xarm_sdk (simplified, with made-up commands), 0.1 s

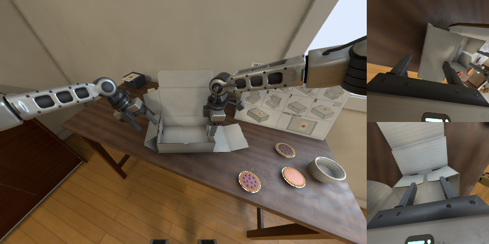R 480 -121 87, -2 0 -100, -100 -2 2, 59. L 483 163 101, 1 -47 -88, 2 -88 47, 79. Base. Head 0 46. Camera 119 1 494, 70 0 -72, 0 -100 0
right.set_servo_cartesian([480.3, -121.4, 87.4, 178.7, 0.2, -88.9])
right.set_gripper_position(457)
left.set_servo_cartesian([482.9, 162.8, 101.1, 152.2, 0.1, 1.2])
left.set_gripper_position(614)
base.move(0.0, 0.0, 0.0)
head.move(0.0, 45.8)

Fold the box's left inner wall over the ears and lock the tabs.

right.set_servo_cartesian([480.8, -123.4, 78.7, 178.1, 0.1, -88.8])
right.set_gripper_position(462)
left.set_servo_cartesian([484.9, 125.5, 93.3, 153.6, 0.1, 1.2])
left.set_gripper_position(560)
